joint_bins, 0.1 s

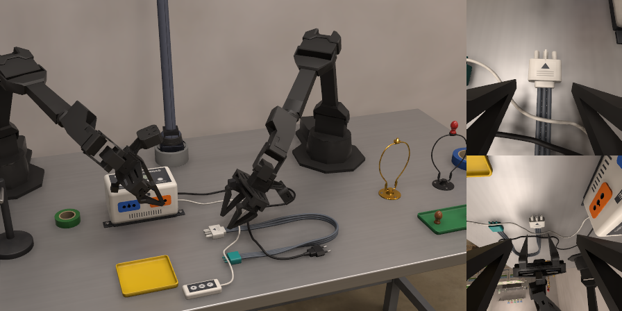R joints 34 28 77 42 66 -80, 425 -69 137, -16 63 -76, -98 -19 5, 66. L joints 37 24 100 41 38 105, 410 100 40, 6 -55 -83, -99 -11 0, 57. Camera 1660 -127 860, -88 17 -45, 18 98 1

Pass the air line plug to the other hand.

128 128 128 128 128 128 255 130 132 127 130 125 127 220
